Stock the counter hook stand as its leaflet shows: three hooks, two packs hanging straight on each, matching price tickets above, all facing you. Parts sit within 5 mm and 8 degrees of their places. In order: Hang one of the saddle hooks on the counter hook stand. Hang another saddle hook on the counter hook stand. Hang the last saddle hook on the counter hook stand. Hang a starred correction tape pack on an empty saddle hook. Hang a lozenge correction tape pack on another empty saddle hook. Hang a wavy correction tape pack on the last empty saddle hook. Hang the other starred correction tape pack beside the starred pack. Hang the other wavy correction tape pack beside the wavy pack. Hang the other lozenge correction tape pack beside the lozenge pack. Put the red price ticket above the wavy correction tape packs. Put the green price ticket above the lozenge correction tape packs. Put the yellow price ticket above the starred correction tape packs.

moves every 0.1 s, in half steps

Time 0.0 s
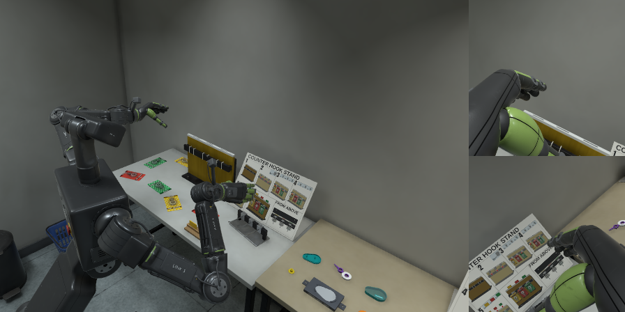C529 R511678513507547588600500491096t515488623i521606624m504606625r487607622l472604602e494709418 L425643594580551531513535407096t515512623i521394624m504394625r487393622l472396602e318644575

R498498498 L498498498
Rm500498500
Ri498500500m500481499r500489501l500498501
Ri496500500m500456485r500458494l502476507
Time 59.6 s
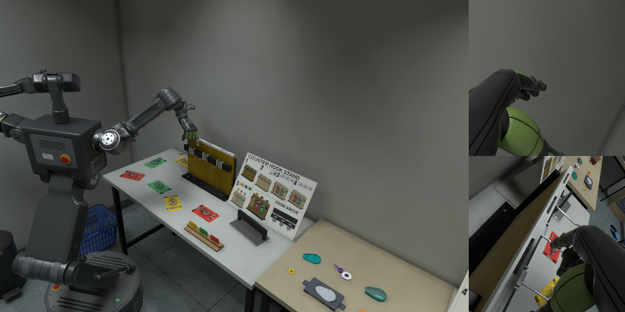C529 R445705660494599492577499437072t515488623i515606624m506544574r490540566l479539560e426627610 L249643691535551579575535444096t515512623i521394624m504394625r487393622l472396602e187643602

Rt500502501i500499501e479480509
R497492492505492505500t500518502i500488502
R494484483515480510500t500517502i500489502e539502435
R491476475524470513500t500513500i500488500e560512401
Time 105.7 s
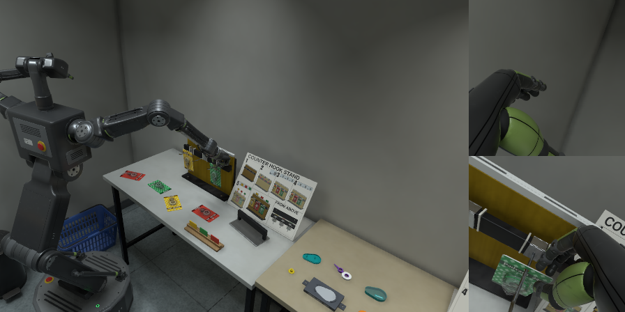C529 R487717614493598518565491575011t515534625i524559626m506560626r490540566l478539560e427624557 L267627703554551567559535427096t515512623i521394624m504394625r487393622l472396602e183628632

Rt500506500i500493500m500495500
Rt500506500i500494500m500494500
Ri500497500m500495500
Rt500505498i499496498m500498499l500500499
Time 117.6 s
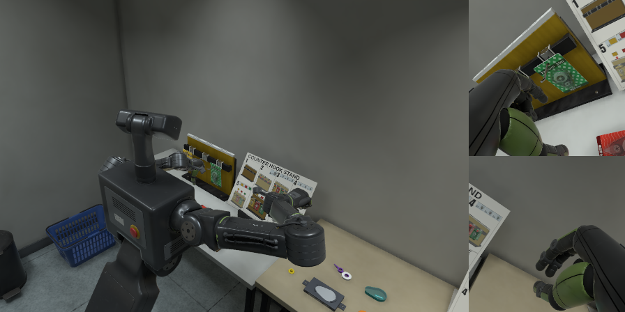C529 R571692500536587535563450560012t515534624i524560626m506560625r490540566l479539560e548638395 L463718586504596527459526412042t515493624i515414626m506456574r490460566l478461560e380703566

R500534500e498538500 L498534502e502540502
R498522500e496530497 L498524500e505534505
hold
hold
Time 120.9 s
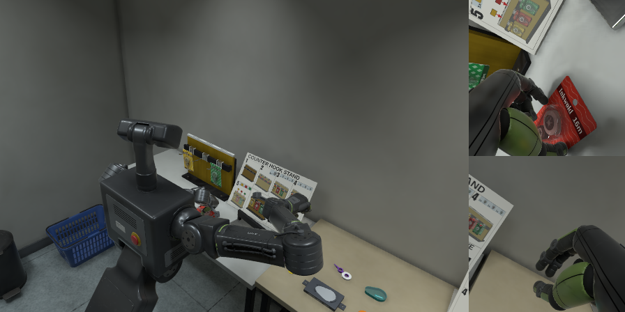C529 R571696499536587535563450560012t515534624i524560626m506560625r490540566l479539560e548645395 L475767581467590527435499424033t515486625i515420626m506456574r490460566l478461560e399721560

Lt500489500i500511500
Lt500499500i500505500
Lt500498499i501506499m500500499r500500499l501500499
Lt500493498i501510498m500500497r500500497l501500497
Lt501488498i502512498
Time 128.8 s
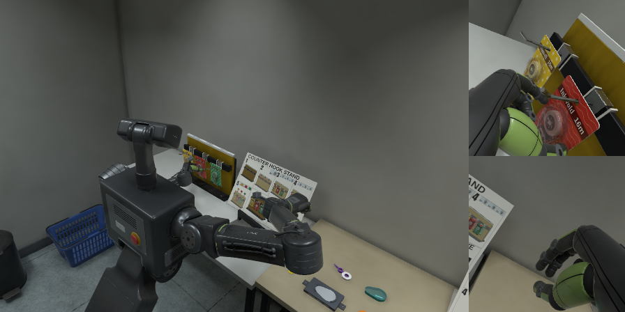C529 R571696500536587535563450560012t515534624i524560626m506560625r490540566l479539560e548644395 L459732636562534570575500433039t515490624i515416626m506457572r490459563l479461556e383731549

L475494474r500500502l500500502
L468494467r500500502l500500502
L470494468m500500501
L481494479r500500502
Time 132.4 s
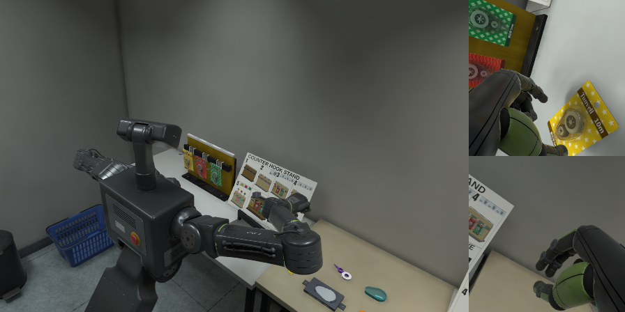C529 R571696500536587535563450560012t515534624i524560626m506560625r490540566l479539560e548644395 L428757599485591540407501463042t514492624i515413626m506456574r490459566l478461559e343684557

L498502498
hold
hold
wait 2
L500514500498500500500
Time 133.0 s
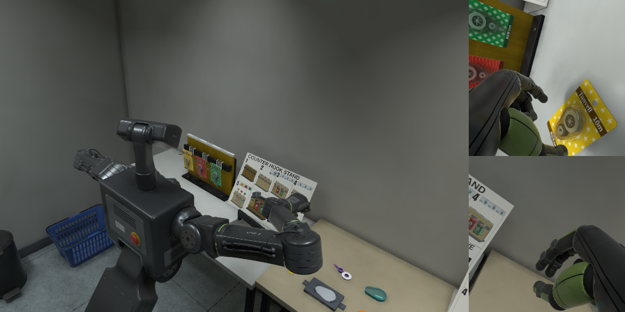C529 R571696500536587535563450560012t515534624i524560626m506560625r490540566l479539560e548644395 L428757599485590540407500464042t514492624i515413626m506456574r490459566l478461559e343684557

L502528502496500501500
L502530500
L500524500
L500524498
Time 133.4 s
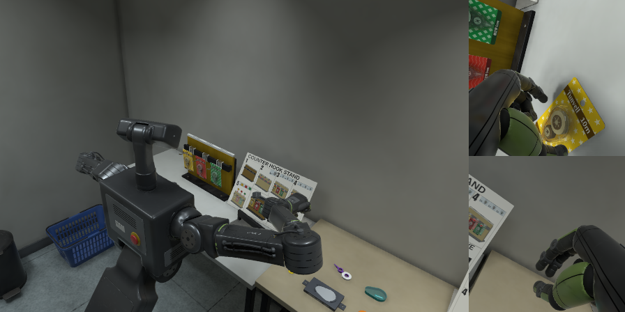C529 R571696500536587535563450560012t515534624i524560626m506560625r490540566l479539560e548644395 L428764599484591539407499464042t514492624i515413626m506456574r490459566l478461559e344688557

L500522498
L498512500
L498502500
hold
Lt501494500i500505500
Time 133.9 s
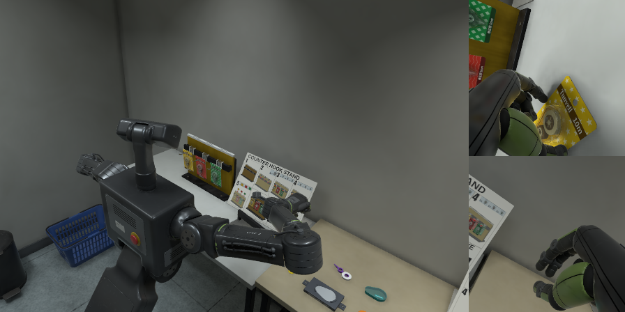C529 R571696500536587535563450560012t515534624i524560626m506560625r490540566l479539560e548644395 L428767599484591539407499464042t514492624i515413626m506456574r490459566l478461559e345690557

Lt501488500i500511500
Lt500488500i500511500
Lt500490500i500511500
Lt500502500i500502500
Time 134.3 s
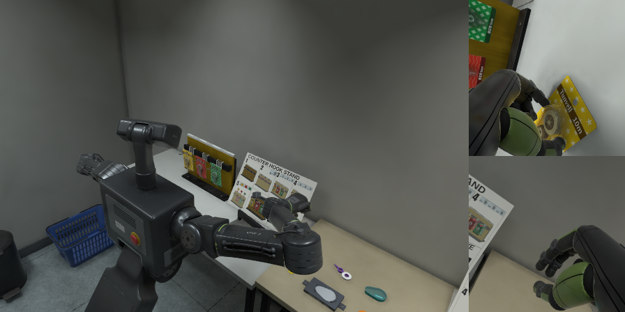C529 R571696500536587535563450560012t515534624i524560626m506560625r490540566l479539560e548644395 L428767599484591539407499464028t515483625i515423626m506456574r490459566l478461559e345690557

Lt501498499i501506499m500500499r500500499
Lt501492499i501510498m500500497r500500497l501500498
Lt501487498i501512498
Lm500500497r500500497l501499497
Lt500485498i501513498m500500497r500500497
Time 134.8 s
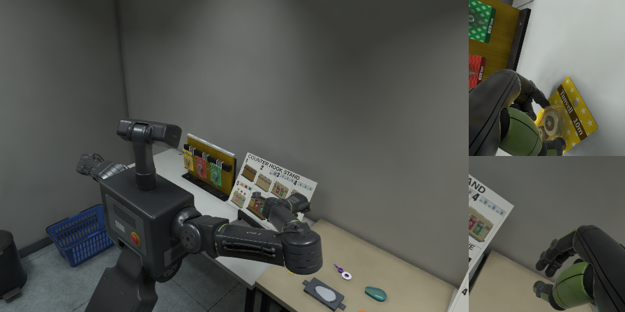C529 R571696500536587535563450560012t515534624i524560626m506560625r490540566l479539560e548644395 L428767599484591539407499464027t516483624i515425625m506456571r490459563l479460557e345690557

Lm500500497l500500498
Lm500500497r500500497l500500498
Lt501487498m500500497r500500497l500500498
hold
Lm500500497r500499497l500499498
hold
L502498500m500500497l500499498
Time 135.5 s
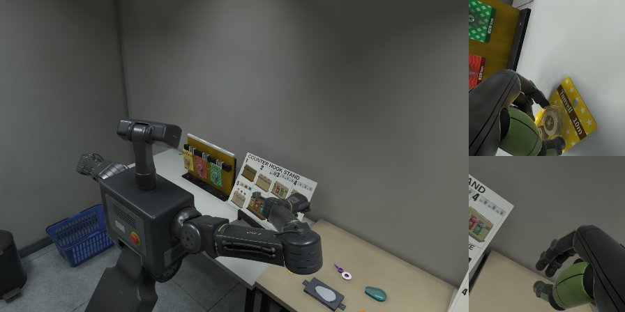C529 R571696500536587535563450560012t515534624i524560626m506560625r490540566l479539560e548644395 L428767599484591539407499464027t515482624i515425625m506456565r491459558l479459553e345690557

Lm500499498r499499498
hold
hold
L498480498500498498500
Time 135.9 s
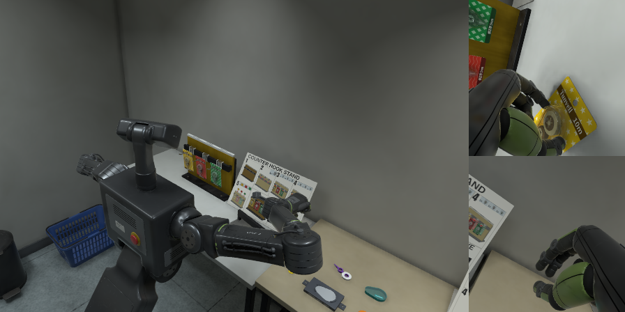C529 R571696500536587535563450560012t515534624i524560626m506560625r490540566l479539560e548644395 L428766599484591539407499464027t515482624i515425625m506455563r490458556l478459551e345690557

L500464500499492494500
L503458505498482486500
L505460509495472479500
L510462517494464473500
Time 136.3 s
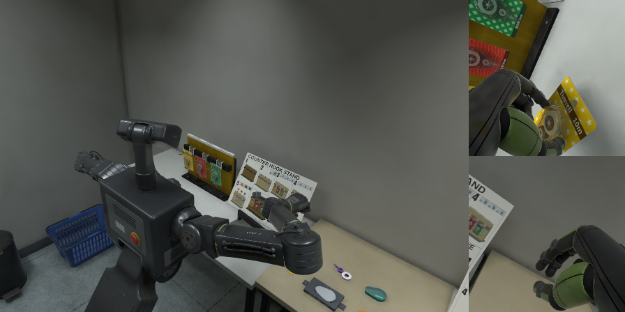C529 R571696500536587535563450560012t515534624i524560626m506560625r490540566l479539560e548644395 L429758600490593534415509449027t515482624i515425625m506455563r490458556l478459551e343687557

L513464524494460469500
L513468526496458467500e504504503
L511470526497458465500
L508474527497460465500
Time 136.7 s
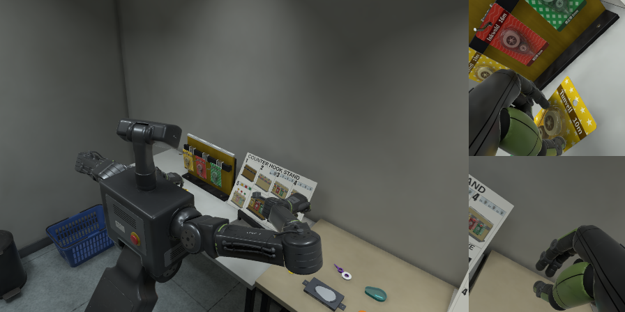C529 R571696500536587535563450560012t515534624i524560626m506560625r490540566l479539560e548645395 L432751606504595530440526425027t515482624i515425625m506455563r490458556l478459551e344688557

L504478527496460467500
L503480525496460467500
L499482524497460465500
L493484523497460463500
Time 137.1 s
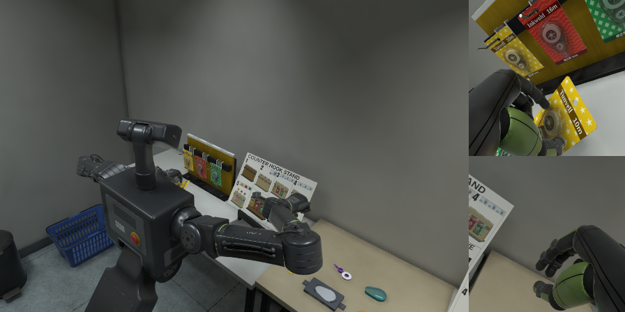C529 R571696500536587535563450560012t515534624i524560626m506560625r490540566l479539560e548644395 L433747612520593531474535410027t515482624i515425625m506455563r490458556l478459551e345692556

L489484523499460464500
L485484522499462466500
L479482521497462463500
L477480521497462463500
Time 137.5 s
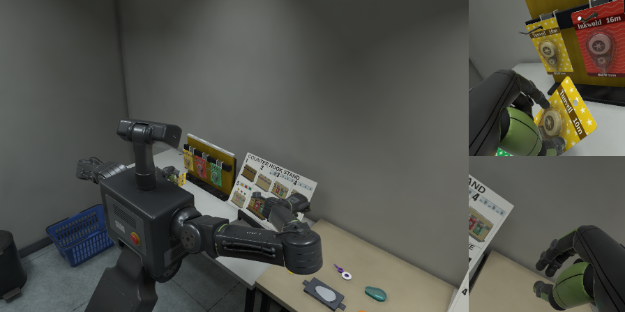C529 R571696500536587535563450560012t515534624i524560626m506560625r490540566l479539560e548644395 L430743617535586537512536407027t515482624i515425625m506455563r490458556l478459551e344694555

L475478521497462463500
L473476523497462463500e496500497
L470470526497462463500
L470462530497464461500
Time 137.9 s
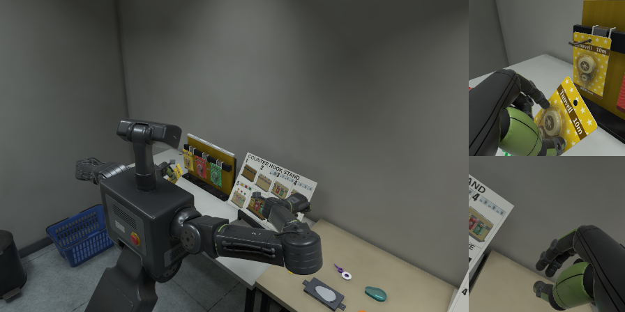C529 R571696500536587535563450560012t515534624i524560626m506560625r490540566l479539560e548645395 L424737624546575548547525415027t515482624i515425625m506455563r490458556l478459551e343695554

L471460532497466461500
L479458537497466463500
L487460539495470465500
L497468534496478469500
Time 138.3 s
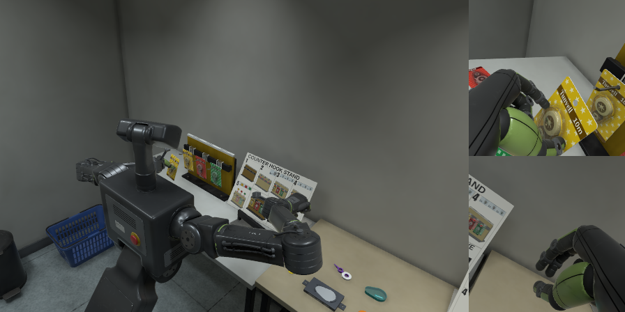C529 R571696500536587535563450560012t515534624i524560626m506560625r490540566l479539560e548645395 L421728632553562558570506429027t515482624i515425625m506455563r490458556l478459551e344696554

L505480525499484478500
L504492513500492488500
L502496502
hold
hold
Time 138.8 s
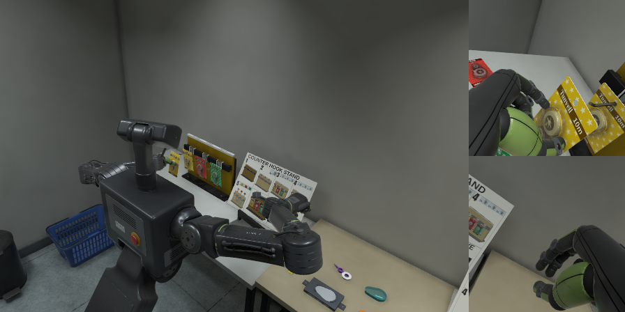C529 R571696500536587535563450560012t515534624i524560626m506560625r490540566l479539560e548645395 L422727635555558560574500433027t515482624i515425625m506455563r490458556l478459551e347699555

hold
hold
L507496507t500487498i502514498r500499500
L514494514500500498500
L516496514
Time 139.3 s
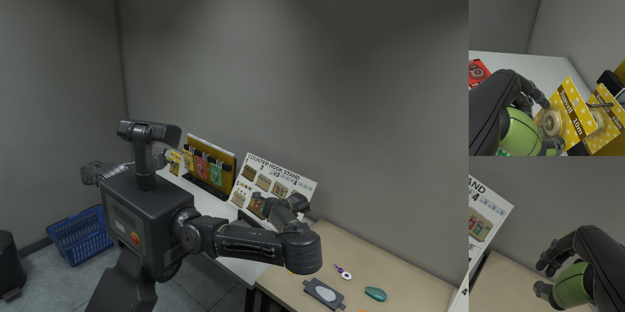C529 R571696500536587535563450560012t515534624i524560626m506560625r490540566l479539560e548645395 L423726637555558560574500433027t515482624i515425626m506455563r490458556l478459551e348701555

L511500510
L507502507
L505502505
L503502505
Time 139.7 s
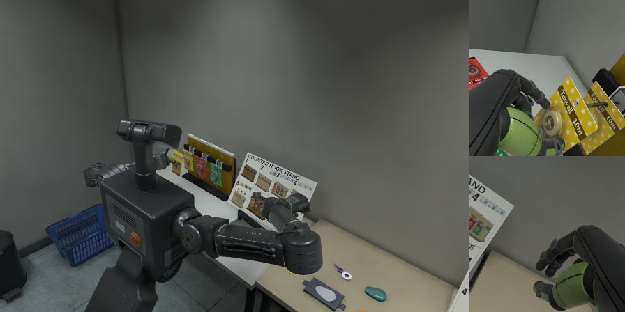C529 R571696500536587535563450560012t515534624i524560626m506560625r490540566l479539560e548645395 L425727639555558560574500433027t515482624i515425626m506455563r490457556l478459551e351703556

L504502503
L505502505e505498505
L505504505e507500505
L503500505
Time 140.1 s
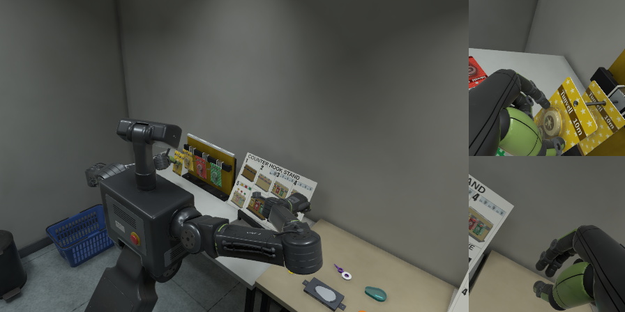C529 R571696500536587535563450560012t515534624i524560626m506560625r490540566l479539560e548644395 L426728640555558560574500433027t515482624i515425626m506455563r490457556l478459551e353704557

hold
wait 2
L498498498
hold
L496498497
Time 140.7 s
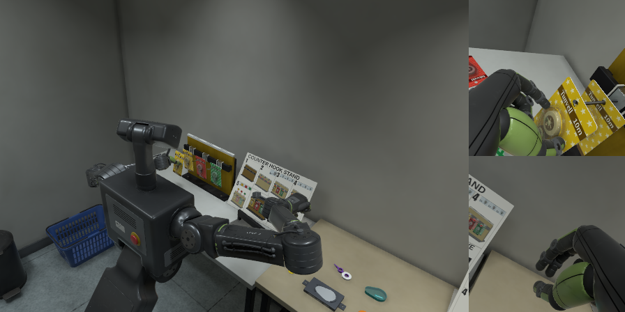C529 R571696500536587535563450560012t515534624i524560626m506560625r490540566l479539560e548645395 L427728641555558560574500433027t515482624i515425626m506455563r490457556l478459551e353704557

hold
hold
hold
L506502503503502496500t502487498
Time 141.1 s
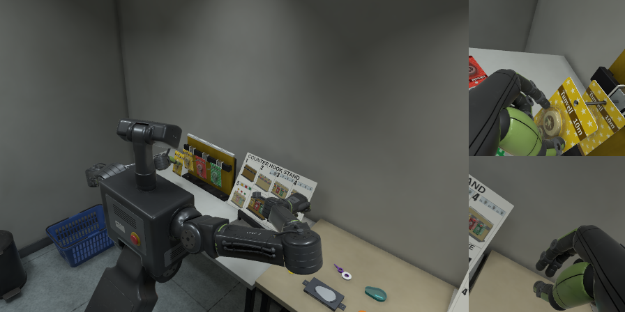C529 R571696500536587535563450560012t515534624i524560626m506560625r490540566l479539560e548645395 L426728641555557560574500432027t515482624i515425626m506455563r490457556l478459551e353704557

L511506508507502493500
L514508512509500491500
L518506517512500489500
L519504521514500486500
